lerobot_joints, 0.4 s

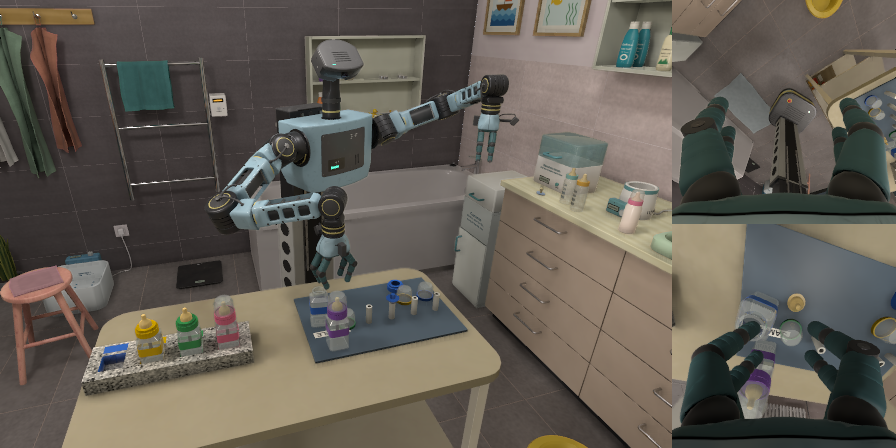R joints 31 63 -30 117 -109 103 139, 413 -305 143, 0 0 -100, 17 99 0, 48, tips 19 -32 131, 19 32 131, -19 32 131, -19 -33 131. L joints 130 70 -106 99 -73 110 -29, 429 366 368, 0 0 -100, 52 -86 0, 112, tips 19 66 131, 19 -66 131, -19 -66 131, -19 66 131. Torso joints 721. Base. Camera 1147 -942 757, -68 60 -42, 66 75 0
{"right_j1.pos": 30.9, "right_j2.pos": 62.9, "right_j3.pos": -30.4, "right_j4.pos": 117.4, "right_j5.pos": -109.3, "right_j6.pos": 103.2, "right_j7.pos": 138.6, "right_grip.pos": 43, "right_thumb_x.pos": 19.0, "right_thumb_y.pos": -32.2, "right_thumb_z.pos": 131.2, "right_index_x.pos": 18.6, "right_index_y.pos": 32.3, "right_index_z.pos": 131.0, "right_middle_x.pos": -18.6, "right_middle_y.pos": 32.3, "right_middle_z.pos": 131.1, "right_ring_x.pos": -18.6, "right_ring_y.pos": -32.6, "right_ring_z.pos": 130.9, "left_j1.pos": 130.0, "left_j2.pos": 69.8, "left_j3.pos": -105.5, "left_j4.pos": 99.0, "left_j5.pos": -72.9, "left_j6.pos": 109.6, "left_j7.pos": -28.7, "left_grip.pos": 100, "left_thumb_x.pos": 18.6, "left_thumb_y.pos": 66.1, "left_thumb_z.pos": 131.0, "left_index_x.pos": 18.6, "left_index_y.pos": -66.1, "left_index_z.pos": 131.1, "left_middle_x.pos": -18.6, "left_middle_y.pos": -66.1, "left_middle_z.pos": 131.1, "left_ring_x.pos": -18.6, "left_ring_y.pos": 66.1, "left_ring_z.pos": 131.0, "t1.pos": 720.6, "forward.pos": 0.0, "left.pos": 0.0, "turn_left.pos": 0.0}

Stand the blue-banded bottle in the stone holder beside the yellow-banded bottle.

{"right_j1.pos": 30.8, "right_j2.pos": 63.1, "right_j3.pos": -30.3, "right_j4.pos": 117.4, "right_j5.pos": -109.2, "right_j6.pos": 103.0, "right_j7.pos": 138.5, "right_grip.pos": 44, "right_thumb_x.pos": 19.0, "right_thumb_y.pos": -32.3, "right_thumb_z.pos": 131.2, "right_index_x.pos": 18.6, "right_index_y.pos": 32.6, "right_index_z.pos": 131.0, "right_middle_x.pos": -18.6, "right_middle_y.pos": 32.9, "right_middle_z.pos": 131.2, "right_ring_x.pos": -18.6, "right_ring_y.pos": -32.8, "right_ring_z.pos": 130.9, "left_j1.pos": 130.0, "left_j2.pos": 69.8, "left_j3.pos": -105.5, "left_j4.pos": 99.1, "left_j5.pos": -72.8, "left_j6.pos": 109.6, "left_j7.pos": -28.5, "left_grip.pos": 100, "left_thumb_x.pos": 18.6, "left_thumb_y.pos": 66.1, "left_thumb_z.pos": 131.0, "left_index_x.pos": 18.6, "left_index_y.pos": -66.1, "left_index_z.pos": 131.1, "left_middle_x.pos": -18.6, "left_middle_y.pos": -66.1, "left_middle_z.pos": 131.0, "left_ring_x.pos": -18.6, "left_ring_y.pos": 66.1, "left_ring_z.pos": 131.0, "t1.pos": 720.6, "forward.pos": -29.4, "left.pos": -57.2, "turn_left.pos": 3.8}
